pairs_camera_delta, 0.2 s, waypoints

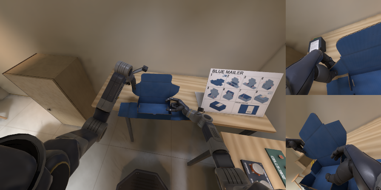R 168 69 730, -98 7 18, 5 -82 57, 49, tips 15 15 125, 24 78 125, 7 79 125, -10 40 67, -22 39 59. L -56 -49 722, 18 71 68, 17 66 -74, 0, tips 15 -41 123, 23 -54 126, 5 -52 124, -10 -42 56, -22 -41 51. Base. Camera 666, 0 -66 -75

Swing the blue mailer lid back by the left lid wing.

R: position x=-1 y=+7 z=+7 rotation rx=-1.1 ry=-0.2 rz=+0.2 grip=-1 thumb thumb_x=-7 thumb_y=+0 thumb_z=-1 index index_x=+0 index_y=+0 index_z=+0 middle middle_x=-3 middle_y=-1 middle_z=+0 ring ring_x=+0 ring_y=+0 ring_z=+0 little little_x=+0 little_y=+1 little_z=-1 | L: position x=-1 y=-5 z=+5 rotation rx=+0.0 ry=+6.3 rz=+5.7 thumb thumb_x=+4 thumb_y=-33 thumb_z=-19 index index_x=-3 index_y=+20 index_z=-10 middle middle_x=+0 middle_y=+15 middle_z=-10 ring ring_x=+0 ring_y=+0 ring_z=+1 little little_x=+1 little_y=+0 little_z=+1 | base forward=+0 left=+0 turn_left=+0.0
